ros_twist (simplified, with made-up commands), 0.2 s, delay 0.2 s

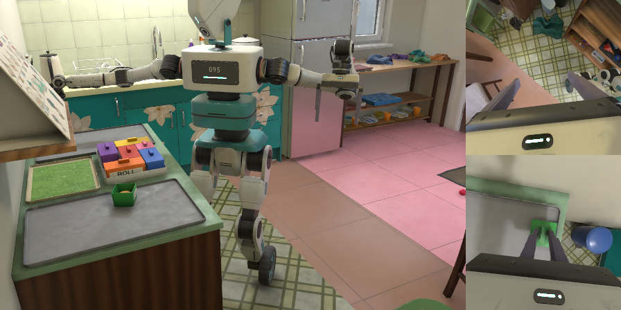R 181 -841 35, 17 -19 -97, -75 -66 0, 28. L 225 500 221, 26 0 -97, 0 -100 0, 128. Base. Camera 1669 563 675, -88 -28 -39, -30 95 -2

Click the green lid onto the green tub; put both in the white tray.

right_twist: {linear: {x: 0.000, y: 0.000, z: 0.000}, angular: {x: 0.00, y: 0.00, z: 0.00}}
right_gripper: {position: 0.000}
left_twist: {linear: {x: 0.000, y: 0.000, z: 0.000}, angular: {x: 0.00, y: 0.00, z: 0.00}}
left_gripper: {position: 0.128}
cmd_vel: {linear: {x: 0.000, y: 0.000}, angular: {z: 0.00}}
